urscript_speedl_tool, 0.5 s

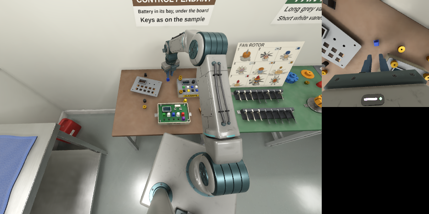R 62 699 631, 0 100 -1, 86 0 52, 20. Base. Camera 785, 0 88 47, 100 0 0

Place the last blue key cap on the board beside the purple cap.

speedl(in_tool([0.031, 0.008, 0.082, 0.00, 0.00, -0.07]), a=5)
rq_move(208)
set_base([0.000, 0.000, 0.000])
